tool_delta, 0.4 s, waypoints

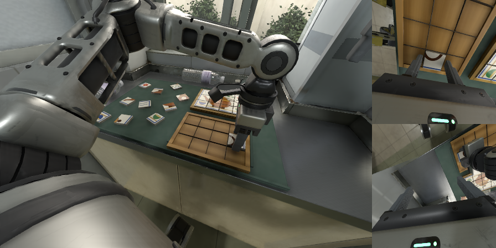R 284 39 157, 0 100 0, -83 0 56, 110. L 146 267 235, -1 100 1, 35 0 94, 56. Base. Head 34 42. Camera 300, 0 67 74, 100 0 0

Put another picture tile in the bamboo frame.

R500500500 L500501493500500499505 B500500500 E500500
